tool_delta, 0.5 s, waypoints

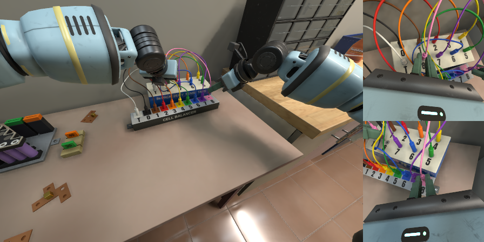R 122 265 457, -54 71 45, 65 0 76, 11. L -61 236 471, 9 71 70, 99 0 -12, 11. Base. Camera 1167, 0 70 72, 100 0 0

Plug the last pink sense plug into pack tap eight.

R491500510500500500489 L492501510500500500489 B500500500
